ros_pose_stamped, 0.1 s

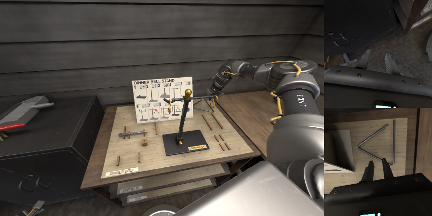R 595 -606 906, 30 -6 -95, -7 -100 4, 24. L 367 429 727, 46 9 -88, -74 -51 -44, 42. Base. Head -23 41. Camera 128 -33 1395, 69 -29 -66, -39 -92 0
right_pose: {position: {x: 0.5952, y: -0.6065, z: 0.9064}, orientation: {x: 0.988, y: -0.032, z: 0.152, w: 0.025}}
right_gripper: {position: 0.0240}
left_pose: {position: {x: 0.3673, y: 0.4292, z: 0.7273}, orientation: {x: -0.847, y: 0.472, z: -0.186, w: 0.156}}
left_gripper: {position: 0.0420}
base: {forward: 0.0000, left: 0.0000, turn_left: 0.000}
head: {pan: -0.399, tilt: 0.719}

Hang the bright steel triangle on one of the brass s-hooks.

right_pose: {position: {x: 0.6027, y: -0.6595, z: 0.8820}, orientation: {x: 0.979, y: -0.094, z: 0.180, w: 0.027}}
left_pose: {position: {x: 0.3674, y: 0.4294, z: 0.7269}, orientation: {x: -0.847, y: 0.472, z: -0.186, w: 0.156}}
head: {pan: -0.398, tilt: 0.719}
